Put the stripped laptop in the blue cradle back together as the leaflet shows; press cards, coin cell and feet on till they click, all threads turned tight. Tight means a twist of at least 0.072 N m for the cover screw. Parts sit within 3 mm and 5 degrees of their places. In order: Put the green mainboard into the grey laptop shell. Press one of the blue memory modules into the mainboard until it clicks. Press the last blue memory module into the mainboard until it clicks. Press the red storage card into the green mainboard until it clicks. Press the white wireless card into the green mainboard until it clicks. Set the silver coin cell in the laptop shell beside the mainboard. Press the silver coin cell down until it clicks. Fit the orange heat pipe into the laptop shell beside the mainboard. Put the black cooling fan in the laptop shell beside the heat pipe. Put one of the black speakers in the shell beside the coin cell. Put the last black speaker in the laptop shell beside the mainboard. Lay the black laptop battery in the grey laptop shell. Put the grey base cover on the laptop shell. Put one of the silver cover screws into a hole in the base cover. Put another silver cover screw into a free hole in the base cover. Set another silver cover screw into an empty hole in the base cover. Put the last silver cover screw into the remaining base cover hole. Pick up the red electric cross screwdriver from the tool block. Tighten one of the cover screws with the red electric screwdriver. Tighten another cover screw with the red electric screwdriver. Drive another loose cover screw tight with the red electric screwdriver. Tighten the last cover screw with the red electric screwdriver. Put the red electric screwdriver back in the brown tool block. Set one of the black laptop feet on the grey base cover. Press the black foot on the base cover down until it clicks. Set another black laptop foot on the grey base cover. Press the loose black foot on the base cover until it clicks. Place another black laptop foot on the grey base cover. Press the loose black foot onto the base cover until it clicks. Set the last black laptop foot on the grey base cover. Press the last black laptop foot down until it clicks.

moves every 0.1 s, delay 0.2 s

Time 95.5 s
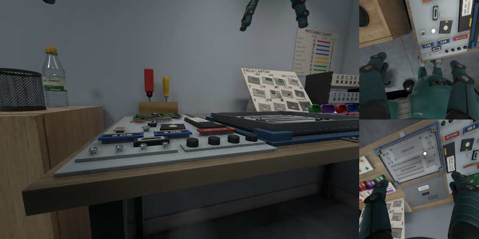C508 R562448346499600501400499502126t500425646i512574647m488574647e597420286 L462454311501600501600499497126t500575645i512426647m488426647e397423287 E501508

hold
R500498500 L500498500
R500494499e500498501 L500494499e501502506
R500488499e501494502 L500488499e502500509
R500483500e500490502 L500484500e502495508
R500479500e498485501 L500480500501500500500e503490506
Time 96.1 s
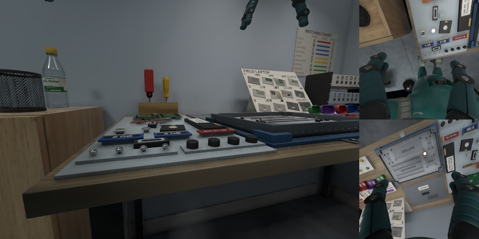C508 R562447345499600501400499503126t500425646i512574647m488574647e597421287 L462453311501600501600499497126t500575645i512426647m488426647e398425289 E501508

R500476499501500500500e497482500 L500476499e504487505
R500473499e495481500 L500473499e506486504
R500476500e494483501 L500476500e505486503
R500481500e496484501 L500481501e503485501
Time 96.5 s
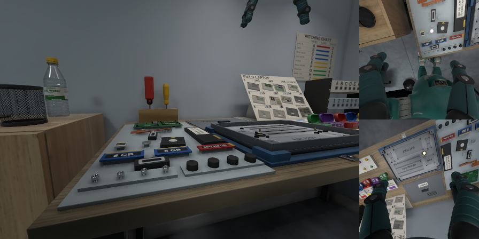C508 R562446345499600502400499502126t500425646i512574647m488574647e596423287 L462452310501600502600499497126t500575645i512426647m488426647e399429290 E501508

R500483500e498484500 L500483500e501484500
R500481500e497482499 L501481500e501482498
R500480500e496481499 L501481500e501481497
R500481500e497481499 L500481500e500481497
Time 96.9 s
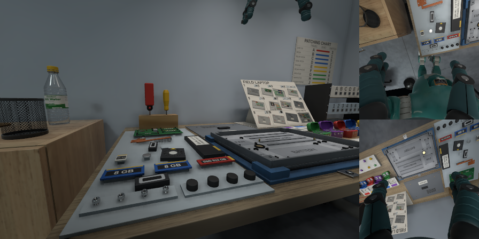C508 R562444344499600502400499502126t500425646i512574647m488574647e594422286 L462450309501600501600499497126t500575645i512426647m488426647e401429290 E501508

R500479500e497479498 L500480500e500480497
R500478500e496478498 L500478499e501478497
R500478499e496478497 L500478499e501478496
R500479499e497480497 L500480500501500500500e501480496
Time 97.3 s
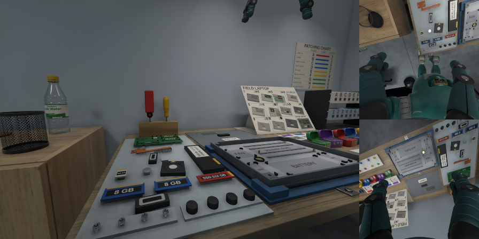C508 R562444343499600502400499502126t500425646i512574647m488574647e592424285 L462450308501600501600499498126t500575645i512426647m488426647e401430288 E501508

R500479500e497480497 L500480500e501480497
R500478500e496478497 L500478499e501478496
R500477499501500500500e496477496 L500477499e501477495
R500480499e496480496 L500480500e501479495
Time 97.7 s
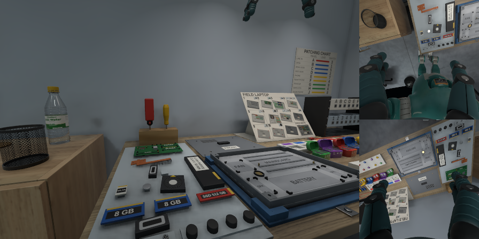C508 R562444341499600502400499502126t500425646i512574647m488574647e590423282 L462451307501600502600499498126t500575645i512426647m488426647e401430285 E501508

R500483500e495482497 L500483500e501482496
R500483501e494482498 L500483500e502483496
R500483501e493481497 L500483500e502482495
R500486501499500500500e492483497 L500485501e502483495
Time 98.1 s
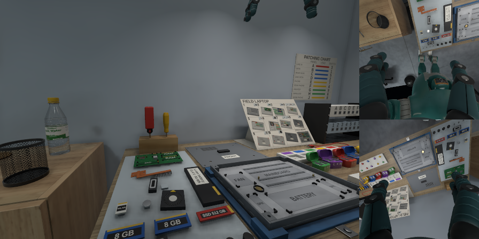C508 R562445340499600502400499502126t500425646i512574647m488574647e588424279 L462452305501600502600499498126t500575645i512426647m488426647e402431281 E501508

R500492501e493484497 L500490502499500500500e500483493
R500498503499500500500e494490498 L500496503e500489494
R500505503e497500503 L500503503499500500500
hold
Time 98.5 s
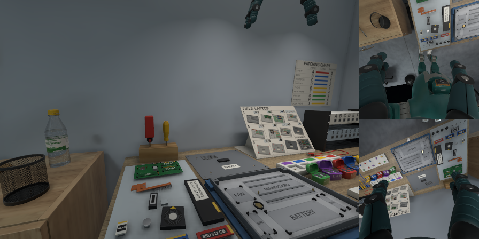C508 R562451339499600502400499503126t500425646i512574647m488574647e585428277 L462457305501600502600499498126t500575645i512426647m488426647e402435278 E501508

hold
hold
hold
hold
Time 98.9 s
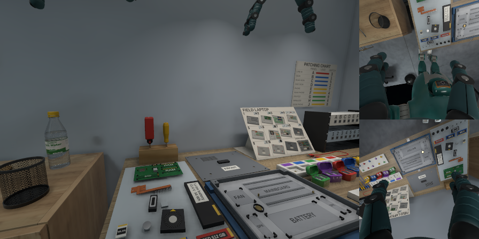C508 R561453340499600501400499503126t500425646i512574647m488574647e585429277 L462459305501600501600499497126t500575645i512426647m488426647e402436278 E501508

B501498501
B503494503
R501499500 B505490504
R502499501500500500500 B507487506
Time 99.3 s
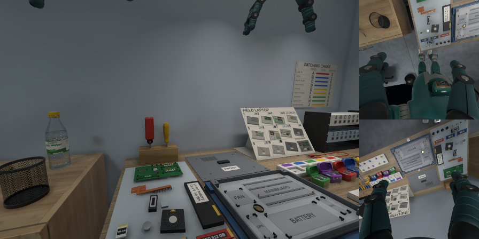C508 R561453340499600501400499503126t500425646i512574647m488574647e585429277 L462459305501600501600499498126t500575645i512426647m488426647e402436278 E501508

B508484507
B510480509
B511477511
B513475512
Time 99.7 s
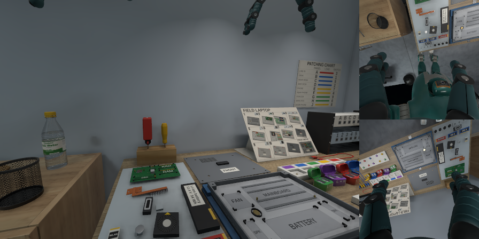C508 R561453340499600501400499503126t500425646i512574647m488574647e585429277 L462459305501600501600499497126t500575645i512426647m488426647e403436278 E501508

B514472513
R500500500 B515470514
B516468515
B518466515
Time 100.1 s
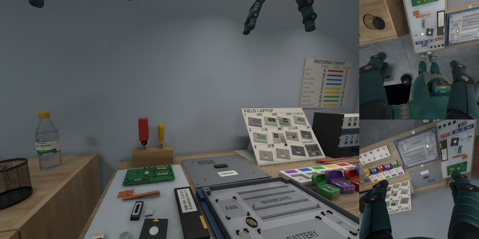C508 R561453340499600501400499503126t500425646i512574647m488574647e583429276 L462459305501600501600499497126t500575645i512426647m488426647e401436278 E501508

B518464516
B519463517
B519462517
B519462517
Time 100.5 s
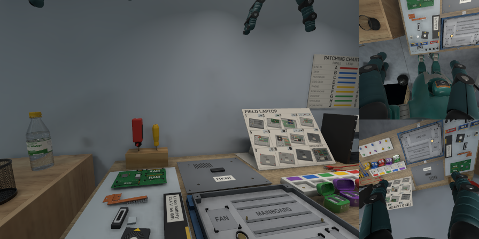C508 R561453340499600501400499503126t500425646i512574647m488574647e584429277 L462459305501600501600499497126t500575645i512426647m488426647e402436278 E501508

B519462518
B520462518
B520463517
B519464516
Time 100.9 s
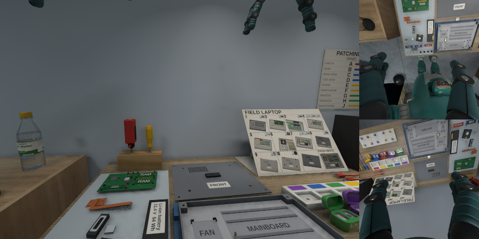C508 R561453340499600501400499503126t500425646i512574647m488574647e584429277 L462459305501600501600499497126t500575645i512426647m488426647e402436278 E501508

B518464516
B517466516
B516468515
B515470514
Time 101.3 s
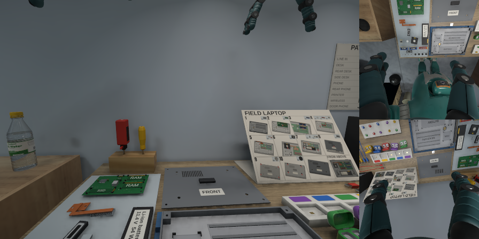C508 R561453340499600501400499503126t500425646i512574647m488574647e584429277 L462459305501600501600499498126t500575645i512426647m488426647e402436278 E501508

B514472513
B513475511
B511478510
B509481509
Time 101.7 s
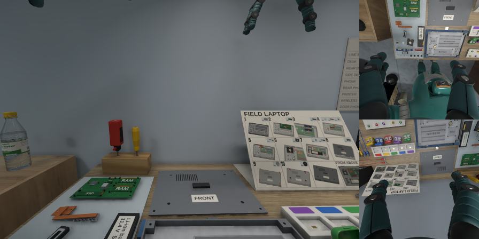C508 R561453340499600501400499503126t500425646i512574647m488574647e584429277 L462459305501600501600499498126t500575645i512426647m488426647e402436278 E501508

B508484507
B506488505
B504491504
B503495503
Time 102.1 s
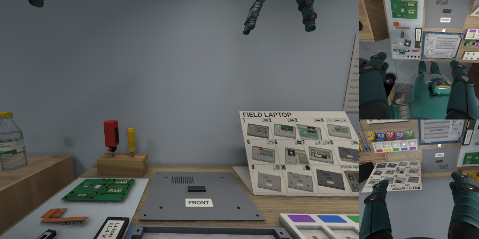C508 R561453340499600501400499503126t500425646i512574647m488574647e584429277 L462459305501600501600499498126t500575645i512426647m488426647e402436278 E501508

hold
hold
hold
hold
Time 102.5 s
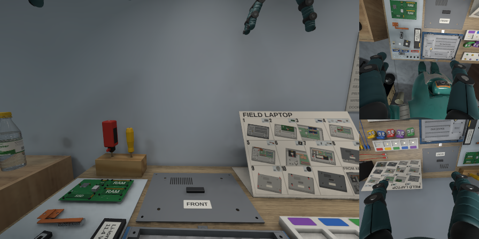C508 R561453340499600501400499503126t500425646i512574647m488574647e584429277 L462459305501600501600499498126t500575645i512426647m488426647e402436278 E501508

hold
hold
hold
hold
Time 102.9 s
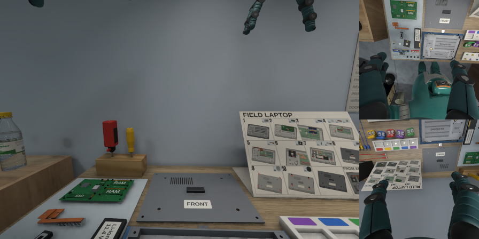C508 R561453340499600501400499503126t500425646i512574647m488574647e584429277 L462459305501600501600499497126t500575645i512426647m488426647e402436278 E501508

E505510
E518535
E534569
E550599
E558616
